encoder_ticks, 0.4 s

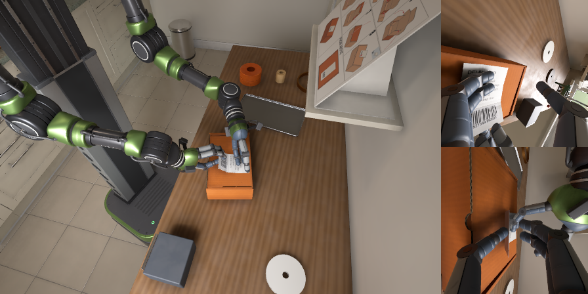R joints -23 -2 86 17 -61 -34, 524 66 115, 57 74 -37, 25 27 93, 18, tips 0 -19 145, 12 16 146, -12 15 147. L joints 1 3 76 89 -45 83, 608 84 118, 48 -46 -75, 53 -53 66, 70, tips 0 46 146, 12 -42 146, -12 -41 147. Torso joints 819. Base. Camera 812 -321 812, -35 49 -80, 84 54 -4
1789,2031,3021,2242,1359,1660,18,0,-19,145,12,16,146,-12,15,147,2055,2080,2918,3057,1541,2993,70,0,46,146,12,-42,146,-12,-41,147,819,0,0,2048

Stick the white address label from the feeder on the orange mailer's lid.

1794,2020,3035,2243,1353,1657,22,0,-22,144,12,17,146,-12,17,147,2058,2085,2885,3090,1532,2954,98,0,46,145,12,-65,145,-12,-72,143,818,0,0,2048
